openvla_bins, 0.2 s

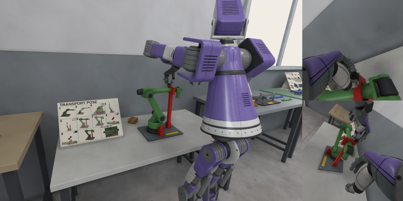R 377 -144 1315, -1 96 28, -100 0 -1, 41, tips 15 19 124, 24 75 125, 6 75 126, -10 40 66. L 147 -138 1263, -4 96 28, 67 24 -70, 20, tips 16 -29 124, 24 -65 125, 6 -63 124, -10 -41 61. Base. Camera 614, 4 -96 -29

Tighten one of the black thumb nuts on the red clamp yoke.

128 128 128 128 128 128 110 128 128 128 128 128 128 128 128 128 128 128 128 128 128 128 124 208 152 13 128 128 128 128 128 128 128 128 128 128 128 127 128 128 128
